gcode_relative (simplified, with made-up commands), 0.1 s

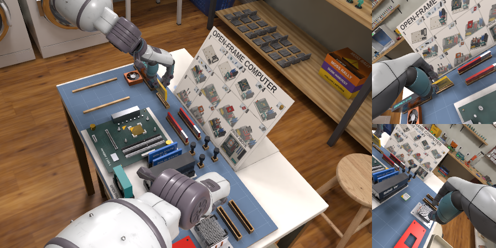R 751 -429 182, 0 0 -100, 95 32 0, 10, tips 21 36 154, 24 79 154, 9 54 93. L 857 113 102, 1 0 -100, -99 -11 -1, 1, tips 22 -45 153, 35 -67 154, 10 -67 155. Camera 501 -738 926, 33 58 -75, 91 -41 8

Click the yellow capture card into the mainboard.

T1 G91 G1 X0.0 Y0.0 Z0.0 A0.0 B0.0 C0.0 S9.3
T2 G91 G1 X-20.2 Y-8.1 Z6.0 A0.0 B0.0 C0.0 S0.0
